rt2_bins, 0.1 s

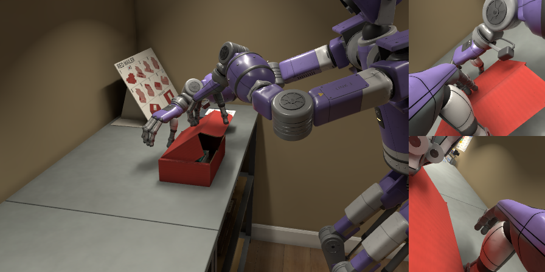R 721 -44 877, 22 29 -93, 64 68 36, 65, tips 15 7 124, 21 87 125, 4 87 125, -12 88 122. L 552 -6 973, -14 4 -99, -94 30 15, 83, tips 15 1 126, 21 -97 126, 4 -97 125, -13 -99 122. Base. Camera 529 1144 1385, 4 -93 -37, -100 -4 0

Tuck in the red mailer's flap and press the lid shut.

0 128 128 128 128 128 128 83 128 128 128 128 128 128 128 128 128 128 128 128 128 128 127 129 130 129 57 128 124 128 128 131 128 128 129 128 128 128 128 128 128 128
